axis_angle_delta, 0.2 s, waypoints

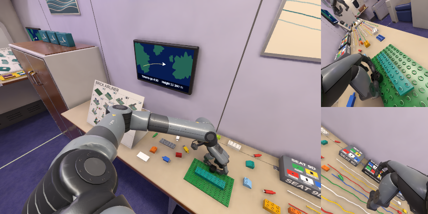R 593 -377 983, 0 0 -100, 98 17 0, 26, tips 17 17 107, 27 75 108, 6 44 75, -13 41 67. L 534 125 801, -2 4 -100, -16 99 4, 14, tips 18 -25 108, 26 -66 109, 6 -45 64, -14 -43 57. Base. Head 45 35. Camera 112 62 1394, 58 58 -57, 71 -71 0

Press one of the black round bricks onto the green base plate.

right position: 0.0 0.0 0.0; rotation: -0.50 -0.03 -0.86 0.4; gripper: 2.6; thumb: -0.1 -0.1 0.0; index: 0.0 0.1 0.0; middle: 0.0 0.0 -0.1; ring: 0.0 0.0 0.0
left position: 0.1 0.1 -1.2; gripper: 0.0; thumb: 0.4 -1.8 -0.8; index: -0.2 1.7 -0.9; middle: 0.0 0.0 0.0; ring: 0.0 0.0 0.0
base: 0.0 0.0 0.0
